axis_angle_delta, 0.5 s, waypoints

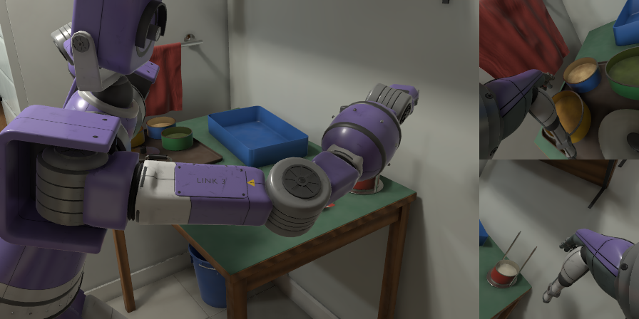R 673 198 1065, 30 49 -82, 43 70 57, 96, tips 15 -12 123, 21 106 124, 4 106 125, -13 107 122. L -34 803 849, 4 12 -99, -25 -96 -12, 96, tips 12 30 114, 24 -130 110, 4 -120 123, -14 -118 117. Base. Camera 275 -794 1461, 4 90 -43, 100 -6 -2

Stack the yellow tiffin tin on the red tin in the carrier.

right position: 0.0 0.0 0.0; thumb: 0.0 0.0 0.0; ring: 0.0 0.0 0.0
left position: -0.1 0.0 -3.0; rotation: 0.37 0.93 -0.02 0.1; thumb: 0.0 0.0 0.0; index: 0.0 0.0 0.1; middle: 0.0 0.0 0.0; ring: 0.0 0.0 0.0
base: 0.0 0.0 0.0
